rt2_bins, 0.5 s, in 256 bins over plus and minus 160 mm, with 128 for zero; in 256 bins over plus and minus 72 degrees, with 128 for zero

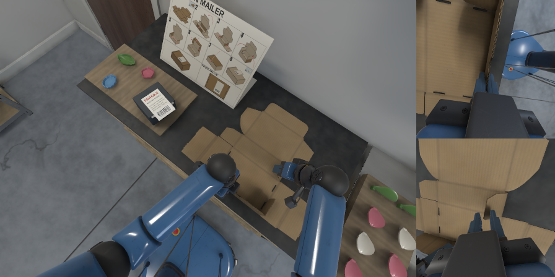R 570 -18 68, 14 24 -96, 34 -92 -18, 22. L 408 95 39, 1 -25 -97, -100 0 -1, 7. Base. Camera 308 146 726, 28 16 -95, 61 -79 5

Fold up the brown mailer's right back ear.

0 72 128 161 119 121 194 135 128 128 128 128 128 128 255 128 128 128
